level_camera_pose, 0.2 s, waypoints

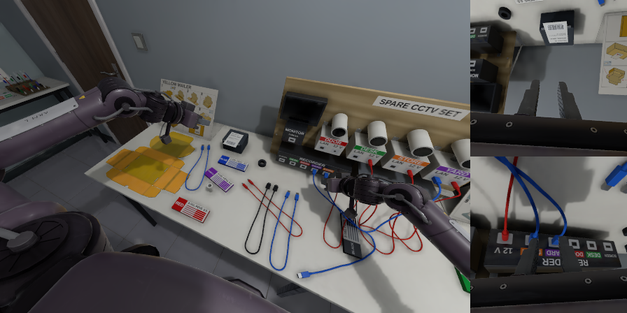R 388 554 382, 2 75 66, -100 1 2, 28. L -120 346 518, 50 62 61, -78 0 63, 25. Base. Head 24 46. Camera 659, 0 72 69, 100 0 0
R597639345502575566400501502028 L470586379550562561422500563025 B500500500 E500500

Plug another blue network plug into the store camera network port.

R591638334482575564404500473024 L470586379549562561422500563025 E498500
